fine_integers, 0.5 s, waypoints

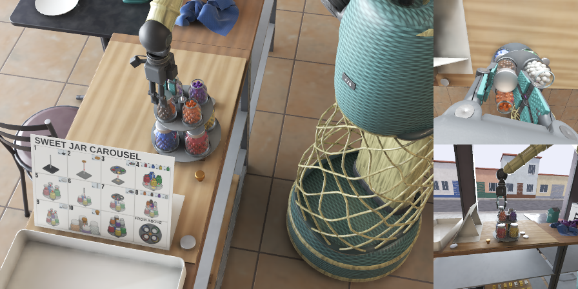R 701 -236 1067, 1 1 -100, -84 -54 -1, 43. Base. Camera 1120 879 2388, -28 -53 -80, -87 50 -3
70131,-23637,106678,-27513,15013,-33,4347,0,0,0

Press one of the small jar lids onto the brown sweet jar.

70096,-23652,104594,-27502,15015,-44,2860,11,2,-1
